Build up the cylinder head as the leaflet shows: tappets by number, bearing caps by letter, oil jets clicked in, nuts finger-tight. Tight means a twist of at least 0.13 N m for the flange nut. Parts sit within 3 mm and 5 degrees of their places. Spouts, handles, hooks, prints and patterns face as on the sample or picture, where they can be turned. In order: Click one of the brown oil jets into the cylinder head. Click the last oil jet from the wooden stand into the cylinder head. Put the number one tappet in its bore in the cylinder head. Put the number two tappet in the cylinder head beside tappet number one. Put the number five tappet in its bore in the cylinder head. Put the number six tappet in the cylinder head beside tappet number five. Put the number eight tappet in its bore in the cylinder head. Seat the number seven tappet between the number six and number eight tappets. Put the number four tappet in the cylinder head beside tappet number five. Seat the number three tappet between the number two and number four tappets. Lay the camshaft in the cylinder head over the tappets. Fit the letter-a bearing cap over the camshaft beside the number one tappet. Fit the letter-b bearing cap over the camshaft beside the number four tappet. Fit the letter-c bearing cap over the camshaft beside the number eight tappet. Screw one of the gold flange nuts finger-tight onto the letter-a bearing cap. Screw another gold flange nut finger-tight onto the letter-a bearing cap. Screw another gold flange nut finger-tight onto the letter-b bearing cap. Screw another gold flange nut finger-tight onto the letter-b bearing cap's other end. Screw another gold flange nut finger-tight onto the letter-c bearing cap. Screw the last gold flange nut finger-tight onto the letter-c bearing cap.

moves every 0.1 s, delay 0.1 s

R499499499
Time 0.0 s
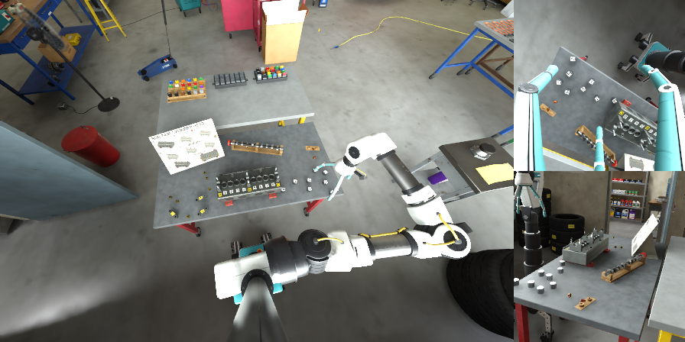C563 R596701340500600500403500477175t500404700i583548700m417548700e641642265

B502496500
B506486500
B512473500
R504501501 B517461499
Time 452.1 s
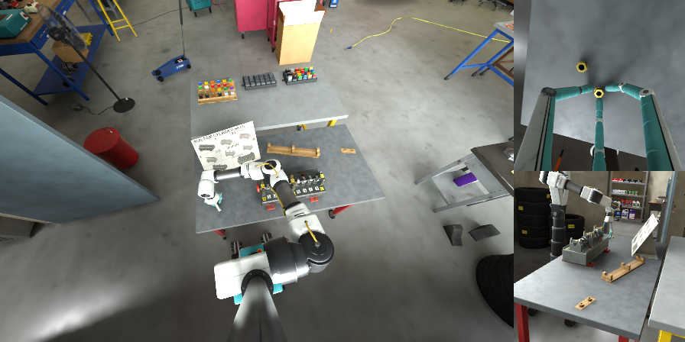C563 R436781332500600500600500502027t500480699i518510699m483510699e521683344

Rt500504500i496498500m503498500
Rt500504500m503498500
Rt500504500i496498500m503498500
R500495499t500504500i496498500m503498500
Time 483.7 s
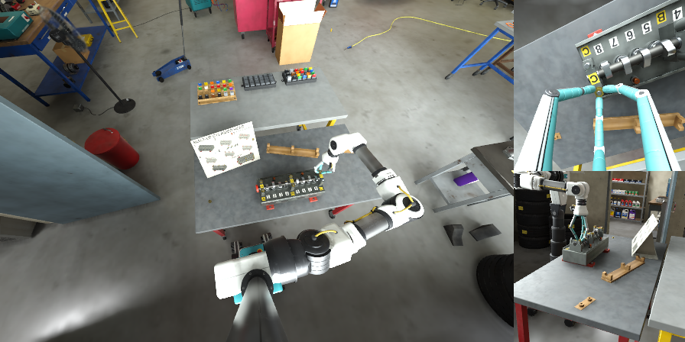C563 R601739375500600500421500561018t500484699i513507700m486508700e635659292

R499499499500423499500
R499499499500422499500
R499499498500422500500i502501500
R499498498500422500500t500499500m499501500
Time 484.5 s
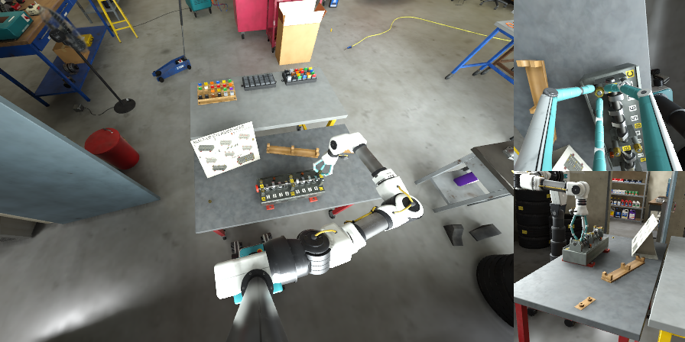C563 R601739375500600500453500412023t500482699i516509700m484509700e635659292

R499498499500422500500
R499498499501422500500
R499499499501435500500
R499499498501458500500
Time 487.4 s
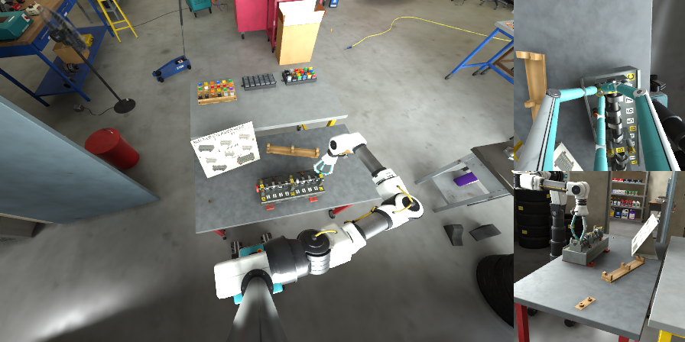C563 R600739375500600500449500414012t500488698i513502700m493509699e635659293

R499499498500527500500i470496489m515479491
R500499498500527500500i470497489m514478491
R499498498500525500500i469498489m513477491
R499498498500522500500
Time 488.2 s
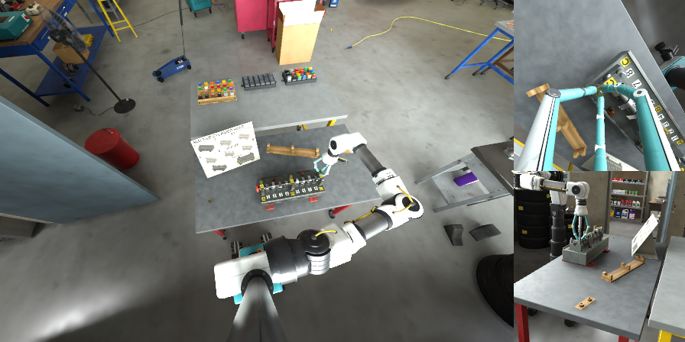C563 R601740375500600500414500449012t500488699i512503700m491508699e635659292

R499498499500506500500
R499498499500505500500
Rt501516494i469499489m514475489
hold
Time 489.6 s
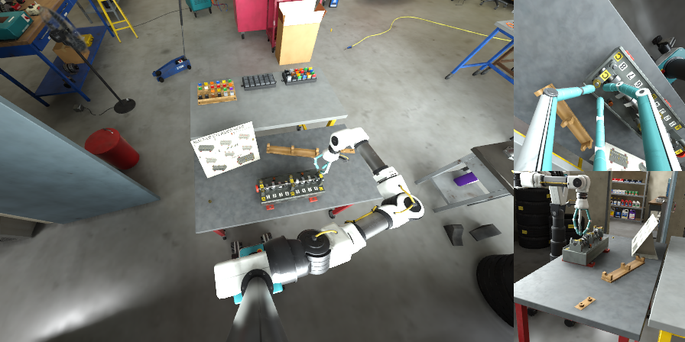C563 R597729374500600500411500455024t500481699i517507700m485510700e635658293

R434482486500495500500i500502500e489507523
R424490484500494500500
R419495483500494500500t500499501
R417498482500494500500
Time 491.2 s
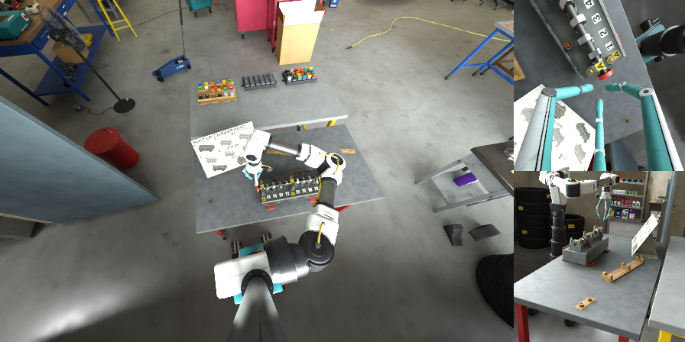C563 R496727354501600500425501433029t500479700i518510699m482511700e584669344

R426536484500495501500
R427539484501495501500
R428541484501494501500
R428541484501494501500
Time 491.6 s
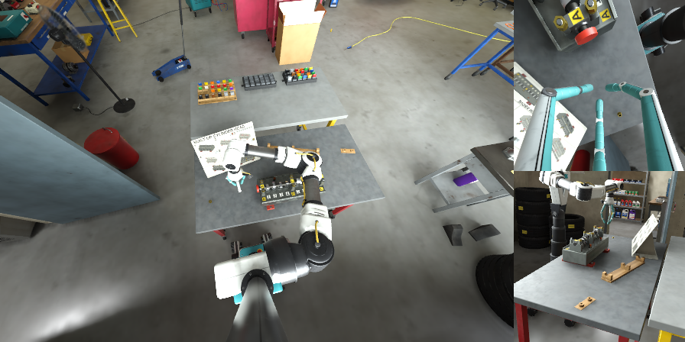C563 R472739349501600499429500429029t500479700i518510699m482511700e562674349

R428541484500495501500
R428541484500495501500
R428541484501495501500
R431541485501495501500
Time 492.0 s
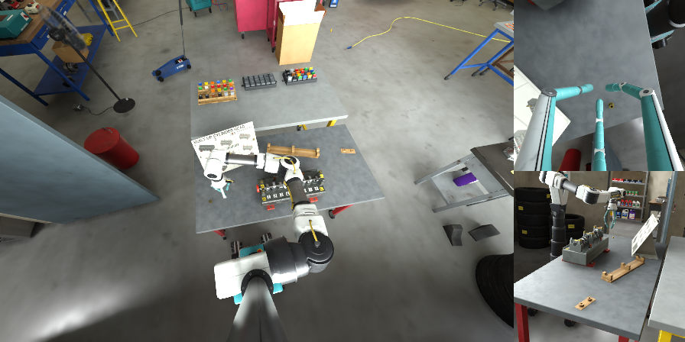C563 R448753344501600499434500425029t500479700i518510699m482511700e539681348

R435539485501495501500
R446536488501496501500
R458531490501497501500
R473524494
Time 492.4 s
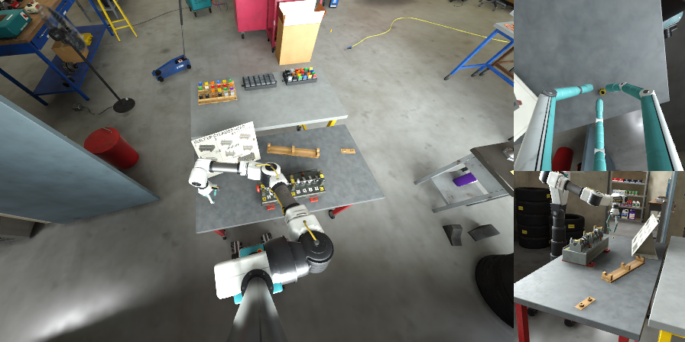C563 R428766340501600499438500421029t500479700i518510699m482511700e519687342

R485516496
hold
R498503499
hold
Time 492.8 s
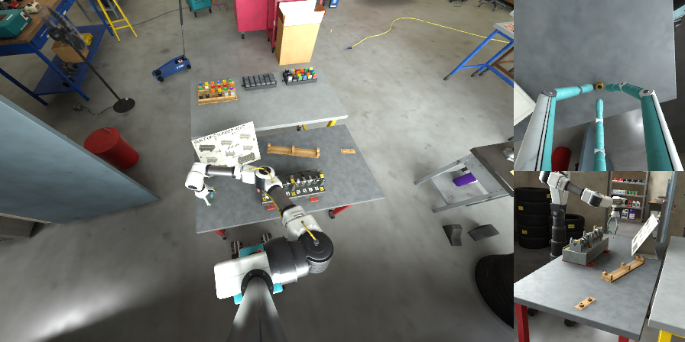C563 R423771339500600500439500421029t500479700i518510699m482511700e512689338

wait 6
R500499499
hold
hold
R500505498500499500500
R500512498
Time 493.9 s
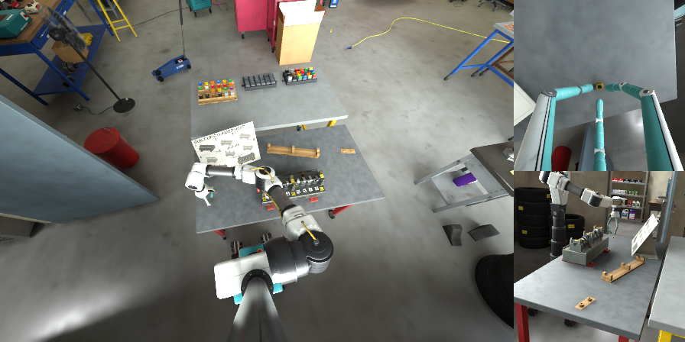C563 R423772339500600500439500421029t500479700i518510699m482511700e512689338

R500521498
R499525498
R499523498
R500517498
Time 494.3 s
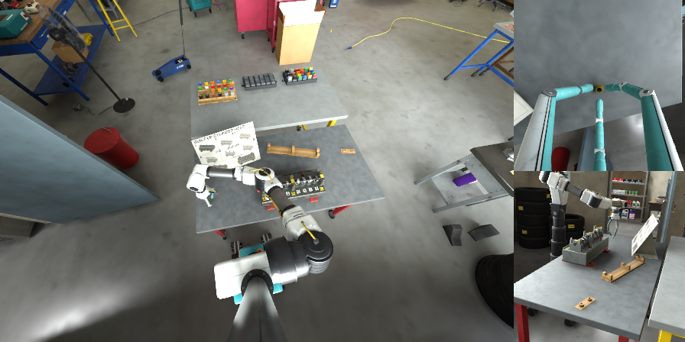C563 R423777339500600500440500420029t500479700i518510699m482511700e512692337

hold
R500504499
hold
hold
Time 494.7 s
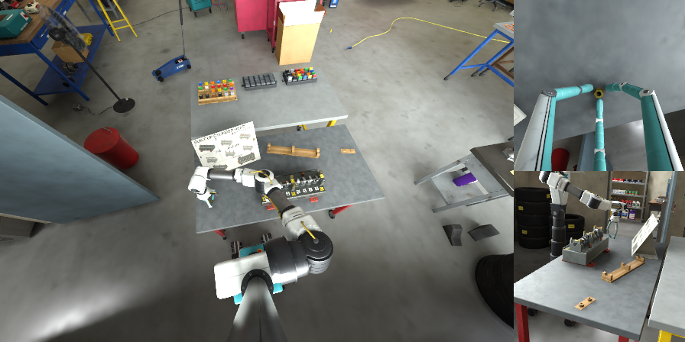C563 R423781339500600500440500420029t500479700i518510699m482511700e511694336

Rt500504500i498499501m503498500
Rt500506500i496498500m504497500
Rm504497500
Rt500506500i495497500m505497500
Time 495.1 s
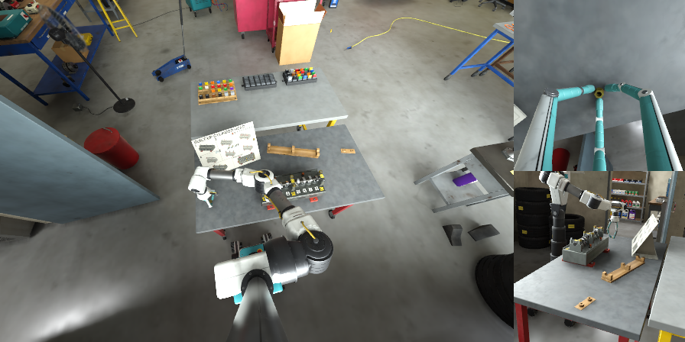C563 R423782339500600500440500420022t500484700i516509700m485509700e511694336

Rt500506500i496498500m505497500
R500498499t500506500i496498500
R502494499500499500500t500502499i498499499m502499499
R506488500500496499500t500506498i492495497m508495497
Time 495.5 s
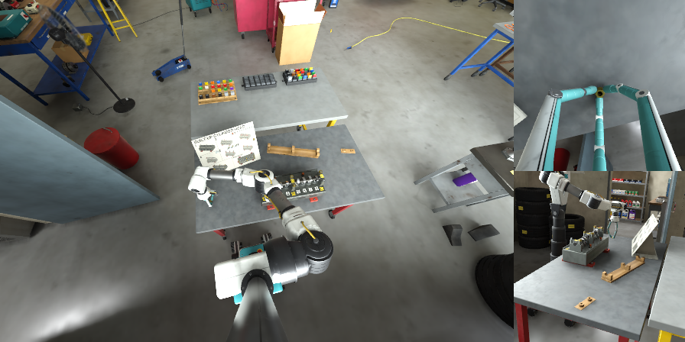C563 R423781339500600500440500420014t500488700i513508700m488507700e511694336

R516478501500491500500t500511495i486491494m515491493
R527470502500484500500t500514494i482489492m518489492
R543464505500475500500i483490493
R556460505500468500500
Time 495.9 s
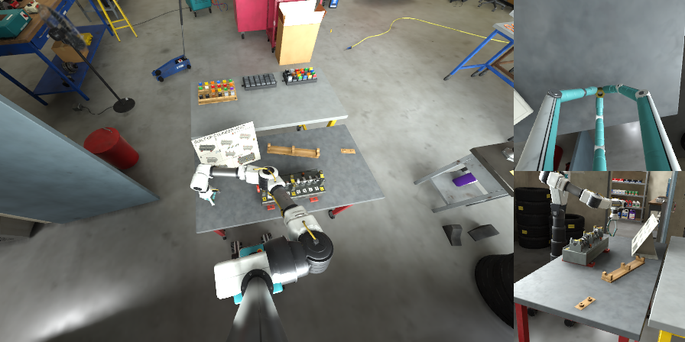C563 R429775340500600500449500414012t500489699i512507699m489507699e517691339

R566458507500463499500t500512496i483490493
R571458507500460499500
R573458507499459499500
R573458507499459499500
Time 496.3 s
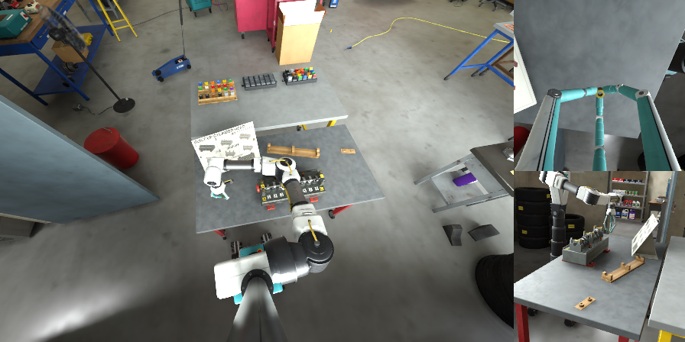C563 R451761342499600501489501401012t500489699i512507699m489507699e537684347

R573458507499459499500
R572458507500458499500
R572458507500458499500
R573460507500458499500
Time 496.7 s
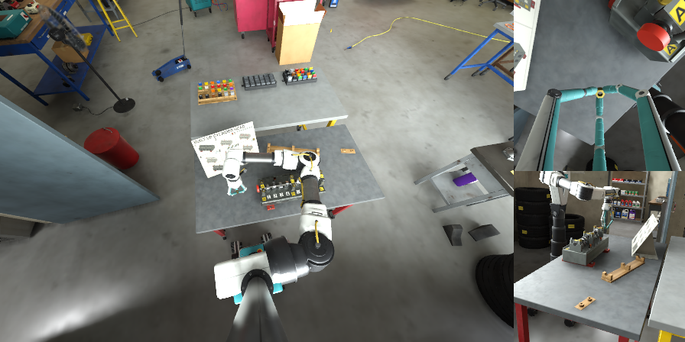C563 R474748345499600501536501407012t500489699i512507699m489507699e560674349

R574464507500457499500
R575469508500456499500
R577476508500455499500
R580482508499454499500
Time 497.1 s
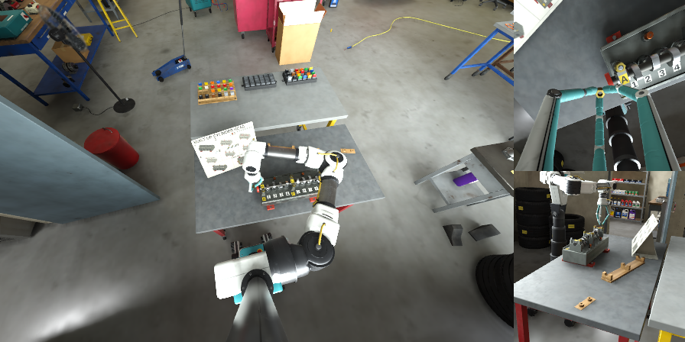C563 R499736348499600501576501434012t500489699i512507699m489507699e585665344

R581488508500453499500e572486453
R582492508500453499500e570485447
R582495508500452499500
R583496508500452499500
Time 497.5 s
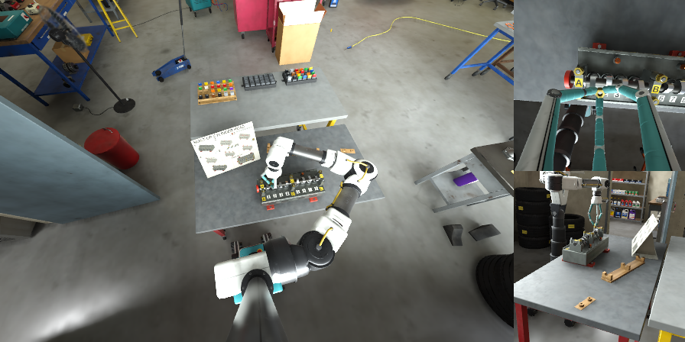C563 R526733351499600500598501482012t500489699i512507699m489507699e609660330

R583496508500452499500
R583495509500452499500
R583496509500452499500
R582496509500452499500
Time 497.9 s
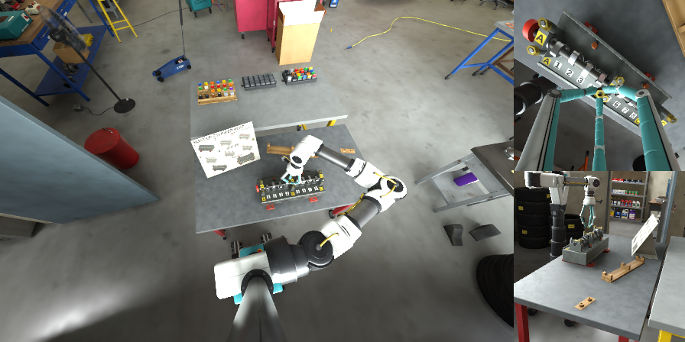C563 R553731355500600500594500535012t500489699i512507699m489507699e626657310

R582496508500452499500
R582495508500452499500
R580497508500454499500
R575499508500457499500
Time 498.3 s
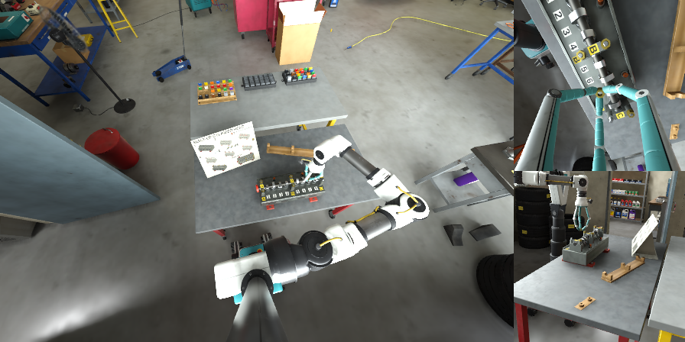C563 R580731358500600500562500578012t500489699i512507699m489507699e636655292

R562502506500463499500
R548504505501471499500
R530506502501481499500
R516506501501490499500t500511496i482490492m518490492
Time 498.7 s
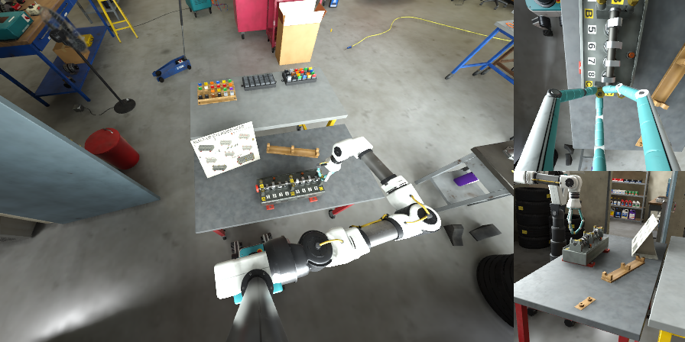C563 R600732361500600500527500596012t500489699i512507699m489507699e639653281

R506504500500495499500
hold
hold
hold
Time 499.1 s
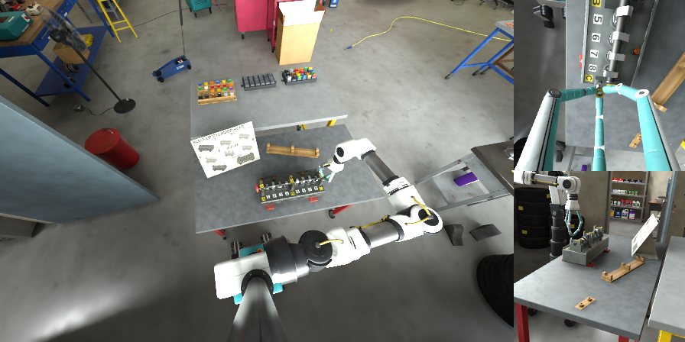C563 R603733361501600500520500598012t500489699i511507699m489507699e639653280

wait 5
R498498498
hold
hold
hold
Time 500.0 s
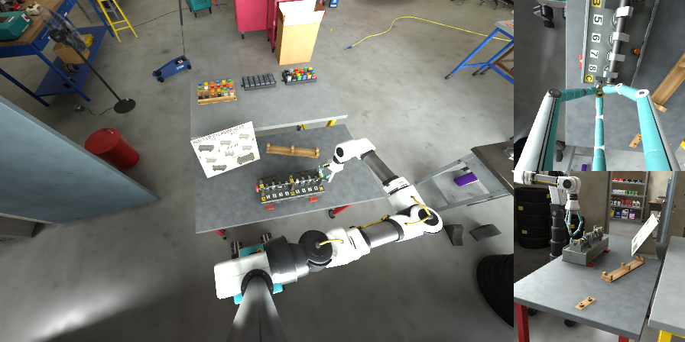C563 R603733361501600500520500598012t500489699i511507699m489507699e639653280

R499500498500494501500
R499502498500487501500
R499506497500482500500
R499508497500480500500
R499509497500485500500
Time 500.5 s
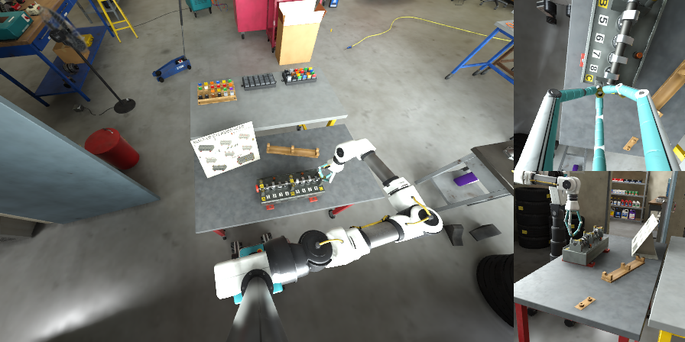C563 R603734361500600500509500600012t500489699i511507699m489507699e639653280

R499509497
R499507498
R499505499
R499503499500504500500
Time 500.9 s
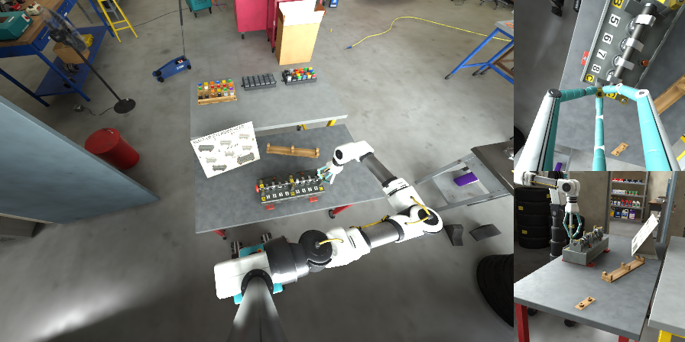C563 R603738360500600500496500600012t500489699i511507699m489506699e639653280

R498501500500511500500
R498499500501531500500
R498498500501551500500
R498498500501566500500i483492493m518490492
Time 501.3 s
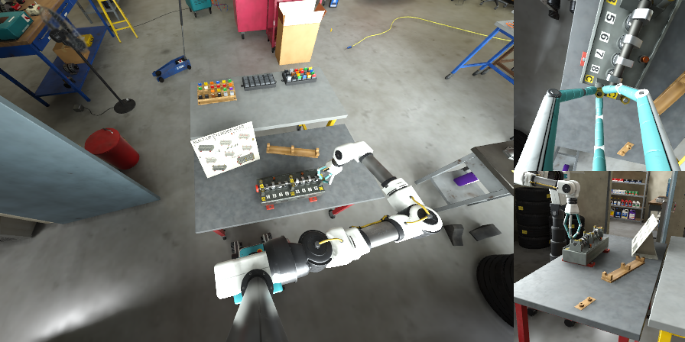C563 R603739360500600500508500600012t500488699i511506699m489506699e639653280

R498498500500573500500
R498498500500575500500
R498498500500576501500
R498498500501576500500
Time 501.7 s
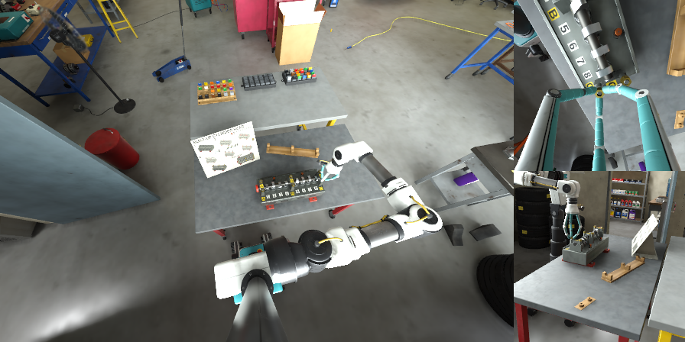C563 R603739361500600500576500565012t500488699i511506699m489506699e639653280

R498498500501576500500
R499498499500575500500
R499498499500575501500
R499498499500576501500
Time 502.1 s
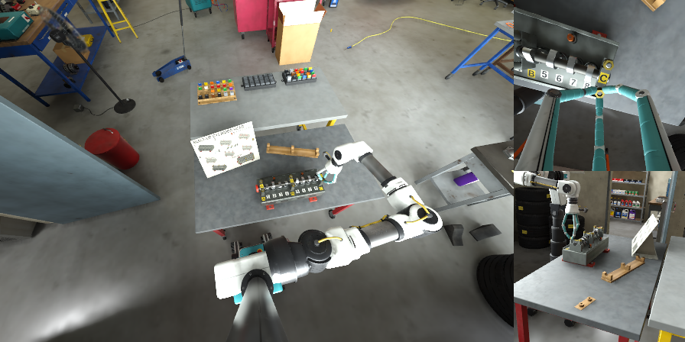C563 R603739361500600500599500485012t500489699i511507699m489506699e639653280

R499498499500576500500
R498498499500576500500
R498498499500576500500
R498498499500576500500t500511497i482491493m517488492
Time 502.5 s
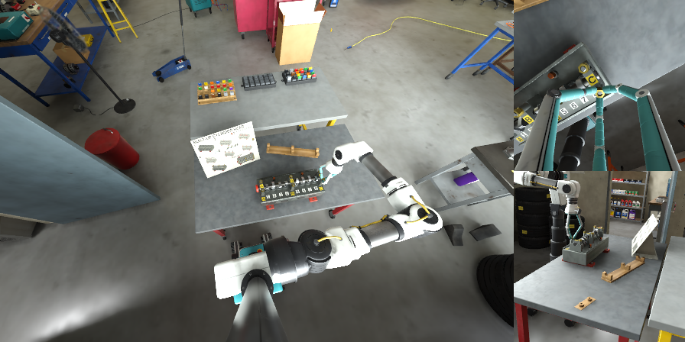C563 R603739361500600500553500415012t500489699i512506699m490507699e639652280

R499498499500576500500
R499498499500576500500
R498498499500576500500
R498498498500576500500
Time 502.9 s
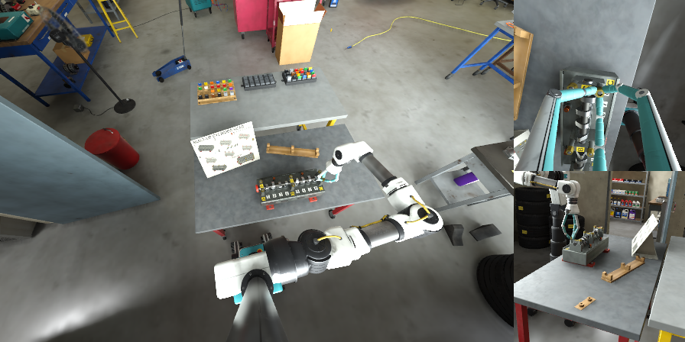C563 R603739361500600500470500405012t500488699i512506699m490506699e639652280

R498498498500575500500
R498498499500575500500t500513496i480493493m515489493
R498498499500575500500
R498498499500576500500
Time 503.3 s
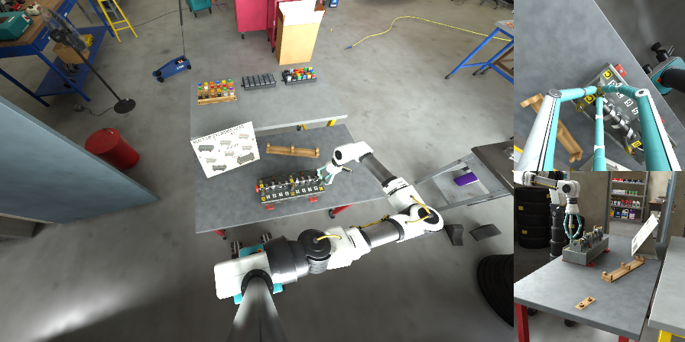C563 R603739361500600500408500461012t500488699i512505699m490506699e639652280

R498498499500576501500
R498498499500576501500
R498498499500572501500
R498498499500552500500i482493493
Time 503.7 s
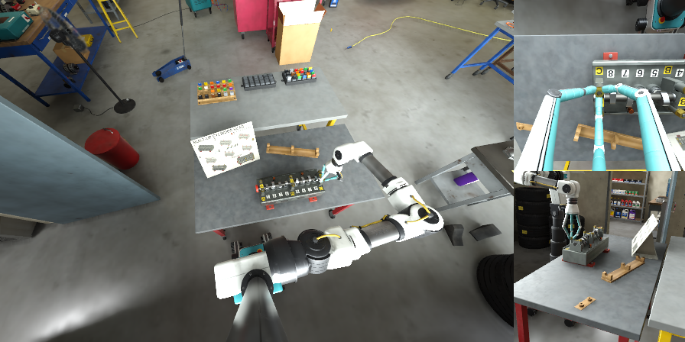C563 R603739361500600500410500544012t500487700i511505699m489505699e639652280

R498498499500529500500
hold
hold
hold
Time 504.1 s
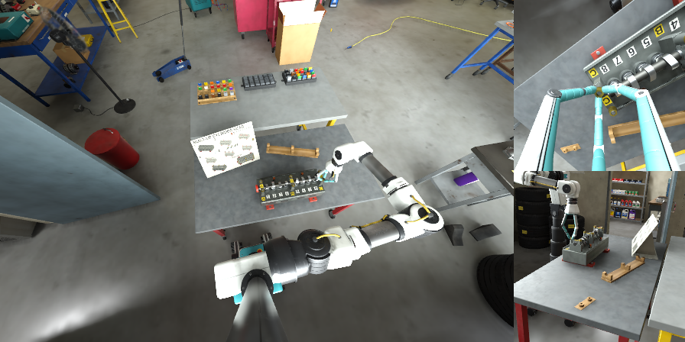C563 R603739361500600500439500579012t500487700i511506699m489505699e639651280

hold
R498498499500498500500t500507498i492496497m509495497
R498498499500497500500t500501500i500500501m500500501
R498498499500494500500t500499500i501501500m499500500
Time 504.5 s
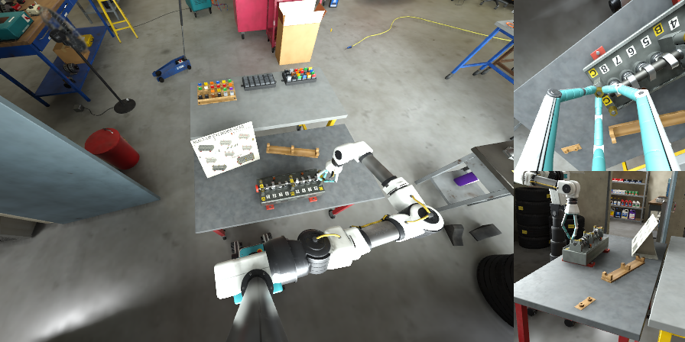C563 R603739361500600500439500579013t500487700i511506699m488505699e639651280

R498498499500488500500t500499500i501501500m499501500
R498498499500469500500t500498499i502501499m499501499
R499498499500448500500t500498499m498502499
R499498499500433500500t500497500i502501500m497502500
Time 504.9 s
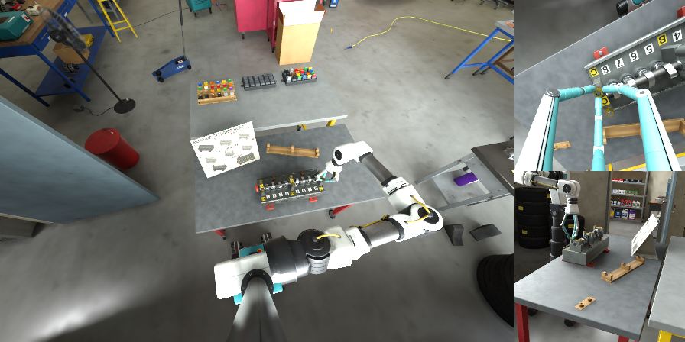C563 R603739361500600500424500565018t500484700i513507699m486506699e639652280

R499498499500427500500
R499498499500425500500m499500500
R499498498501425500500t500499500i501501500m500501500
R499498498501425500500
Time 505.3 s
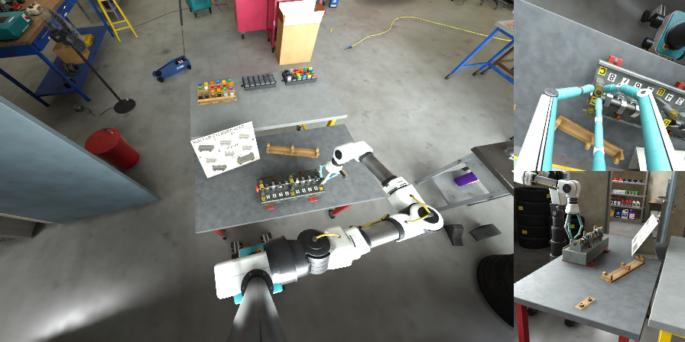C563 R603738361500600500401500489022t500481700i514508699m484507699e639651280

R500498498501425500500i502501500m500502500
R500498499500424499500
R499499499500424499500t500501500i501501501
R499498499500424499500
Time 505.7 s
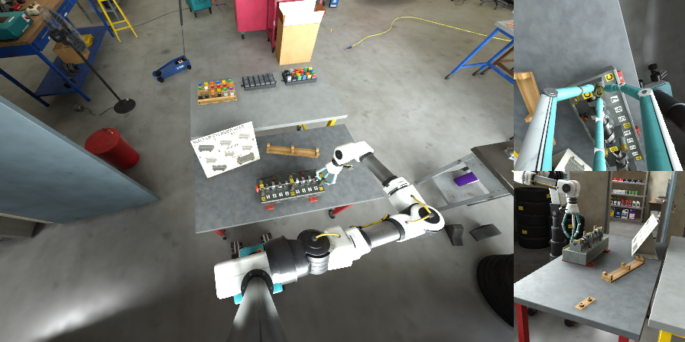C563 R603738361500600500443500418024t500481700i516509699m484509699e639651280

R499498499500425500500
R499498498500425500500
R499498499500425500500
R499498499501424500500
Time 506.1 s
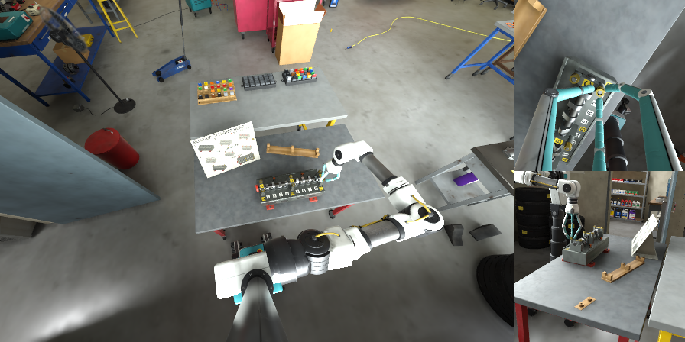C563 R603738361500600500525500403024t500482700i516509700m484509699e639651281

R499498499501424500500
R499498498500424500500e501502499
R499498498500425500500
R499498499500425500500
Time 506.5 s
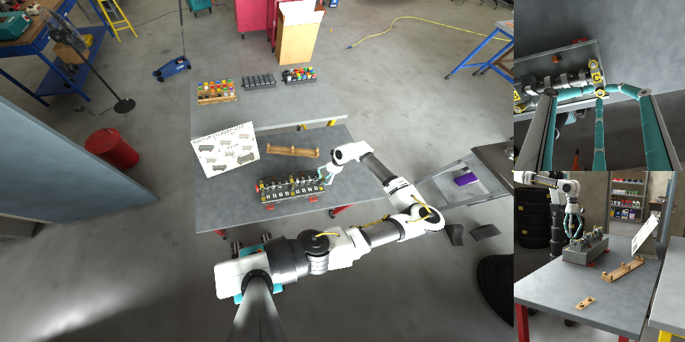C563 R603738361500600500590500456024t500482700i516509700m484509699e639650280

R499498499500425500500
R499498499500424500500
R499498499500424500500
R499498499500424500500
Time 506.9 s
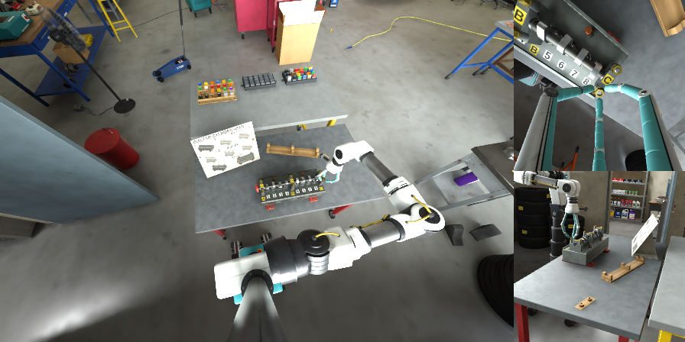C563 R603737361500600500592500539024t500482700i516509700m484509699e639651280

R499498499501429500500
R499498498501448500500
hold
hold
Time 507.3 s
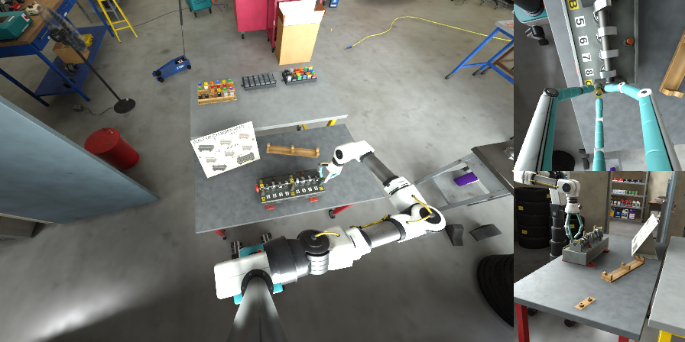C563 R603737361500600500542500591024t500482700i516509700m484509699e639650280

R499499499
hold
hold
R499499499500499500500t500506500i495497500m504498501
hold
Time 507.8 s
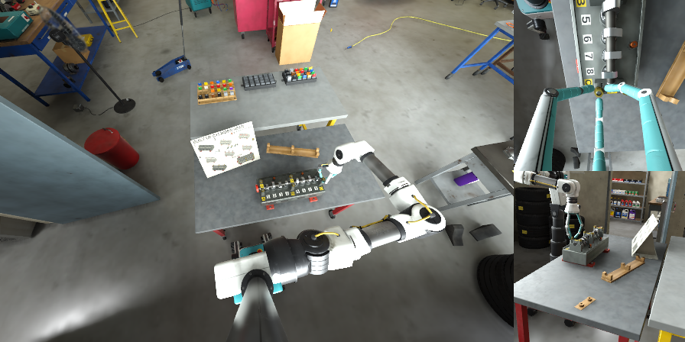C563 R603737361500600500538500593024t500482700i516509700m484509699e639650280

Rt500506500i495497500m504498500
R499498499500501500500t500501500i495497500m501499500
R499498499500502500500t500501499i495497499m501499499
R499498499500504500500t500505498i496498498m504497498
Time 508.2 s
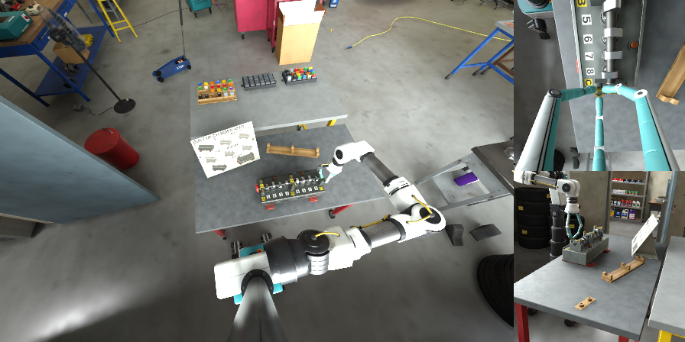C563 R603737361499600500537500593015t500486700i511506700m487508700e639650280

R499499498500510500500t500511497i491495496m511493496
R499499498500520500500t500514495i487493494m516491494
R499498499500538500500i486492494m515491494
R499498499500555500500t500512496
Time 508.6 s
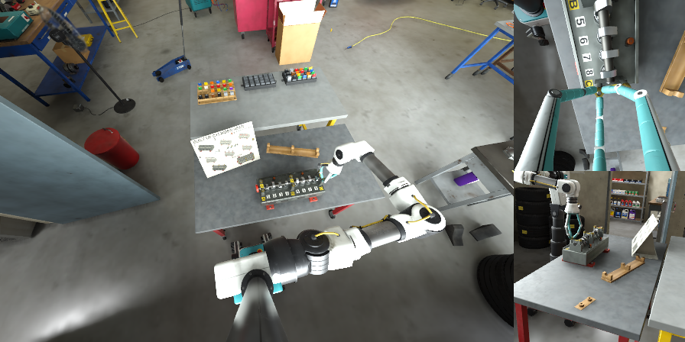C563 R603737360499600500550500586012t500488699i510506700m489508699e639650280

R499498499500567500500m513490494
R499499499500572500500
R499499499500573500500
R499499499500574500500
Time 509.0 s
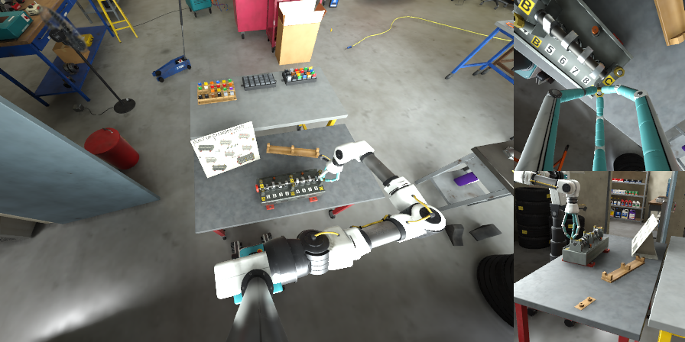C563 R603737361500600500595500530012t500488699i510505700m489508699e639650280

R499499498500574500500
R499499498500575500500i485493494m512489495
R499499498500575500500
R498499498500575500500i483493493m513488494
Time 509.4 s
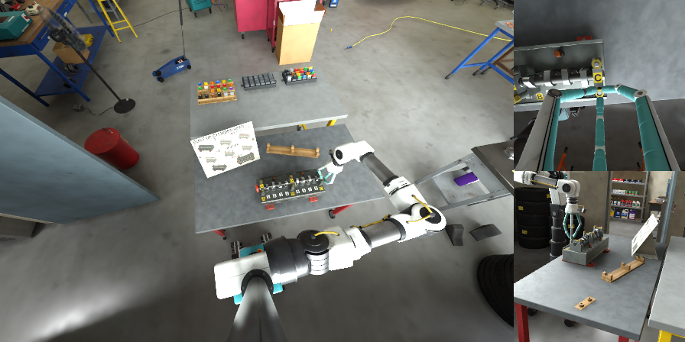C563 R603738361500600500586500449012t500488699i511506700m489508699e639650280

R498499498500574500500t500513495i481492492m515487493
R498499498500574500500t500515494i480490491m516486492
R498499498500574500500i479490491m517486492
R498499499500574500500
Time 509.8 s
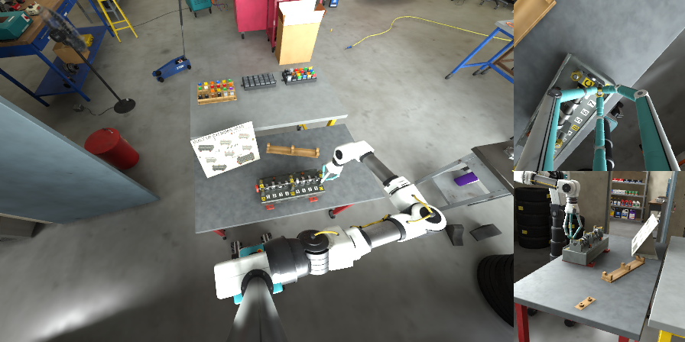C563 R603738360500600500518500402012t500488699i510506699m489507699e639649280

R497499499500574500500
R497499499500575501500
R497499499500575501500
R497499499500575500500e501503500
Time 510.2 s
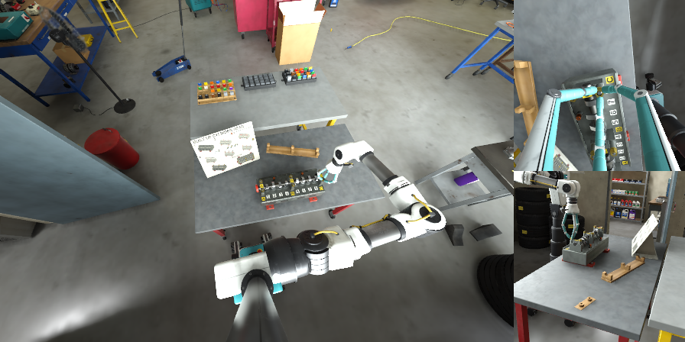C563 R603738360500600500438500421011t500488699i510505699m489507699e639649280

R497499499500574500500
R497500500500574500500
R498500500500574500500
R498500500500575500500
